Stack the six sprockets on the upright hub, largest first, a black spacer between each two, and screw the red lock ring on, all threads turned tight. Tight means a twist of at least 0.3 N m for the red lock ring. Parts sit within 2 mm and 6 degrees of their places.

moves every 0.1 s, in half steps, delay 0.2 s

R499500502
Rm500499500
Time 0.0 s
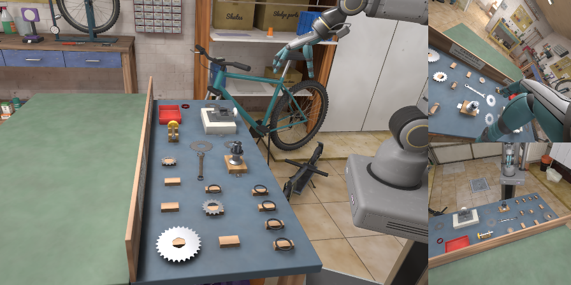C529 R559552453500600500404500529080t513490603i518589604m503590605e659516425

Ri498500500m500484499
Ri496500500m500463488
Ri496500500m501453468
Ri497500500m502464463
Rm501483472
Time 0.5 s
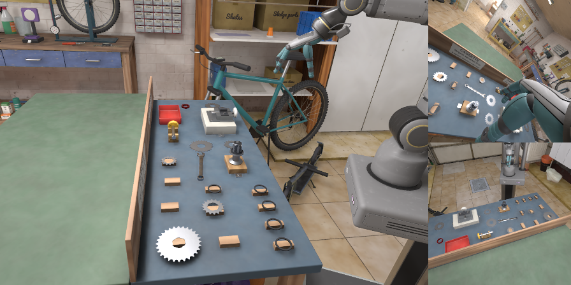C529 R559552453500600500404500529069t513490603i515589604m504553593e659516425

hold
Rm500498494
Rm500500496
R493498494t500506501i500495501
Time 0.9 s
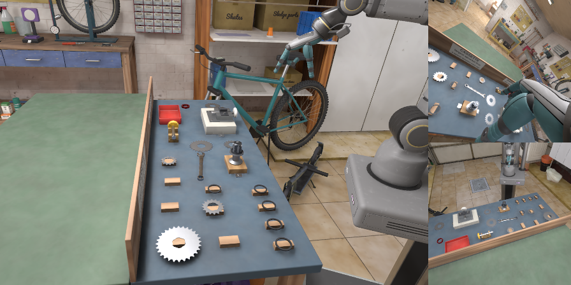C529 R559552453500600500404500529060t513489603i513589604m505536565e659516425

R484492485t500509500i499490498
R465500462t500512495i500488494
R444516437500498500500t500513488i500487486
R427536416t500511488i500490489
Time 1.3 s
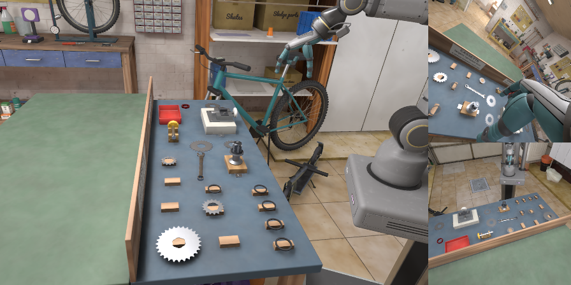C529 R557551450500600500404500529046t513499603i513578603m505537562e657516425

R417554402500496500500t500508496i500497499
R414566397t500513498i501488497m501500498
R413572395t500502498i500500499m501500500
R414576395499496502500t500508498i501491496m500500499
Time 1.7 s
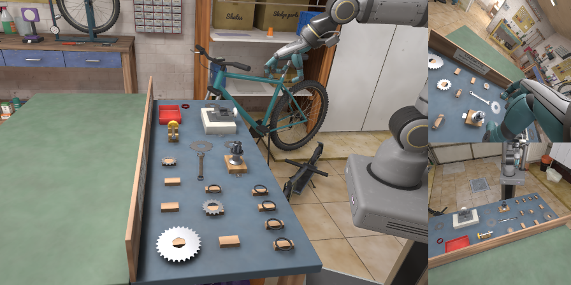C529 R545558437500600501404500528028t513512594i513568595m505537562e649515426

R414578397t500496497i500505499m500500501
R416582398498494501500t500496498
R417586400
R419588401498494501500
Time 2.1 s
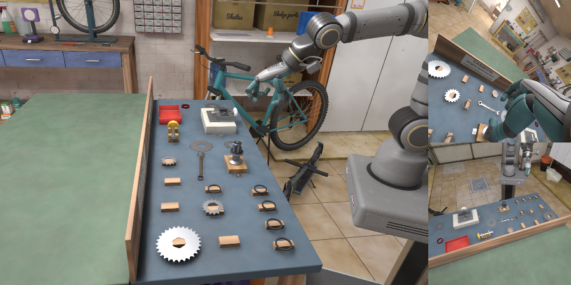C529 R532570421500600501404500526025t513513591i513566592m505537562e635514427

R420592403
R422594406499496502500
R423598408500496500500
R424602411500496500500
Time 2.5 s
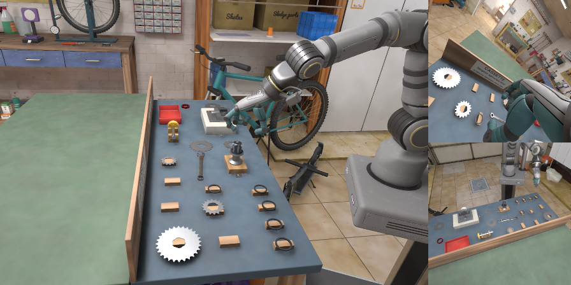C529 R520583405500600500403500524029t513511591i513568591m505537562e618519427

R428606414499496502500
R429608416499496502500
R432612419499496502500
R435616424
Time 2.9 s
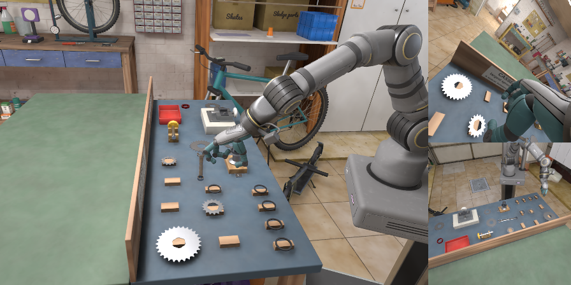C529 R509599391501600500402501522029t513511591i513568591m505537562e602528422

R440622430501496502500
R446626438501496502500
R451628446
R463616458499496502500
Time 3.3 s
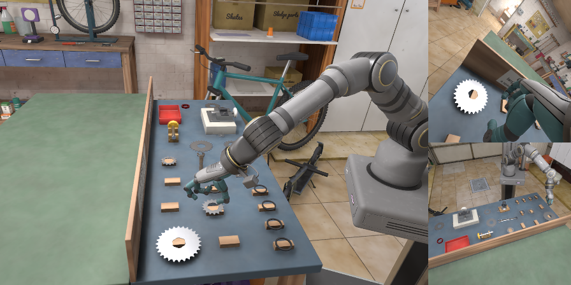C529 R499618379501600500402501520029t513511591i513568591m505537562e590544413

R475596472
R486564485
R493536496
hold
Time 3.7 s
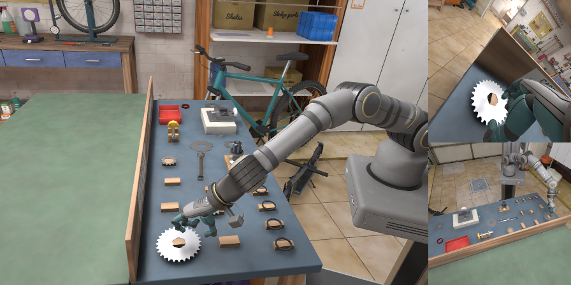C529 R494634373500600500402500518029t513511591i513568591m505537562e584558408

hold
hold
hold
hold
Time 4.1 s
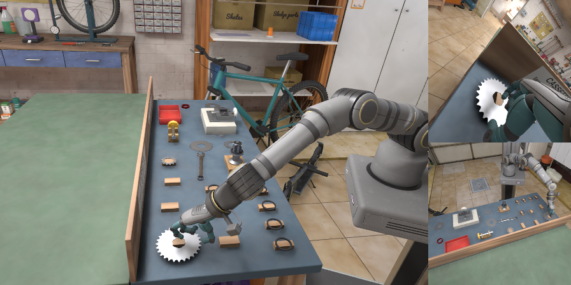C529 R494636373500600500402500518029t513511591i513568591m505537562e584559407

hold
R499496502
hold
R501496502
hold
R501498502
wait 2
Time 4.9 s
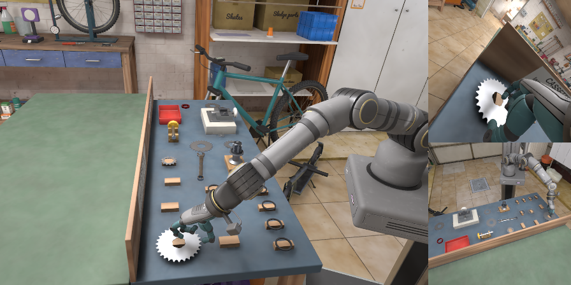C529 R494636373500600500402500518029t513511591i513568591m505537562e584559407

R501508502500496500500
R501516504500492500500
R501522504500488500500
R501524504500488500500
R499520502
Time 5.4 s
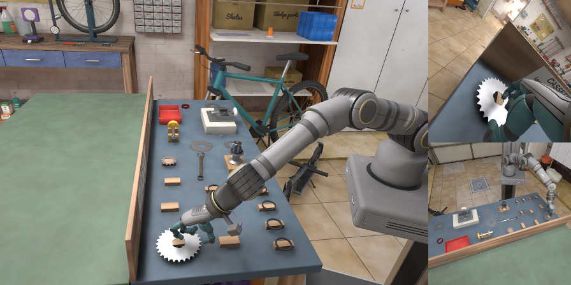C529 R494638373500600500401500515029t513511591i513568591m505537562e584559408

R499516502
hold
hold
hold
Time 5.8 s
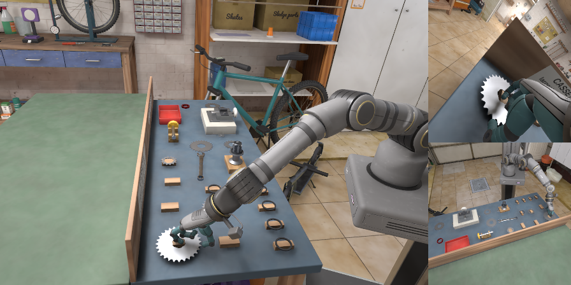C529 R494641374500600500401500512029t513511591i513568591m505537562e583561408

hold
Ri499500500
Rt500506500i500495500
Rt501511500i501489500
Rt501511500i501488500
Rt501508500i501490500
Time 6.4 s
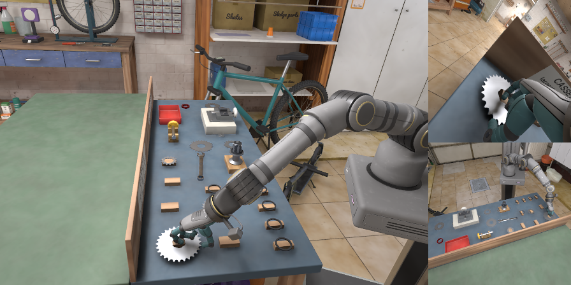C529 R494641373500600500401500512022t513515591i513564591m505537562e583561408

Rt500500499i501497499
Rt500505497i501492496m500500498
Rt500512495i502487493m500500497
Rt501514495i503486493
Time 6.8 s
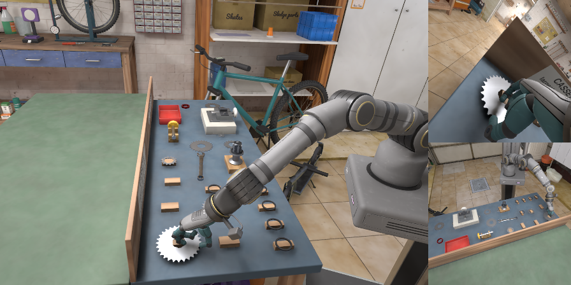C529 R494641374500600500401500512019t514516591i514560591m505537562e583561408

Rt501517494i503483493m500500497
Rm500500497
Rt501513495i502487495
Rt500508497i501491497m500500497
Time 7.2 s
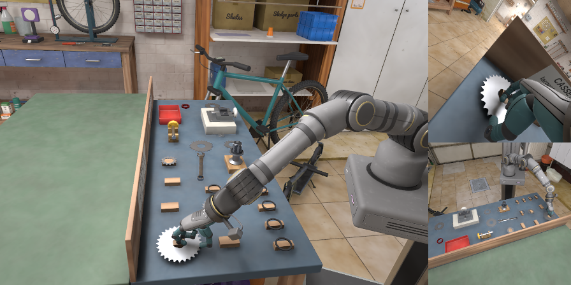C529 R494641373500600500401500512019t514516591i514560592m505537558e583561408

hold
Rm500500498
Rm500500498
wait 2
R501502502m500501499
hold
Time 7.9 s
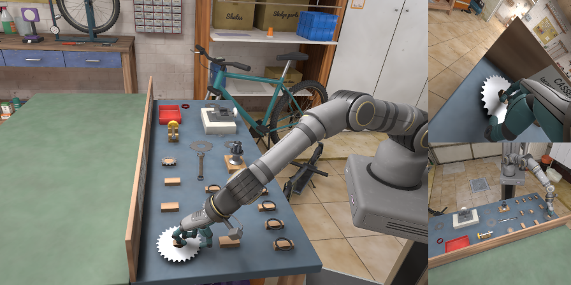C529 R494641373500600500401500512019t514516591i514560592m505538553e583561408

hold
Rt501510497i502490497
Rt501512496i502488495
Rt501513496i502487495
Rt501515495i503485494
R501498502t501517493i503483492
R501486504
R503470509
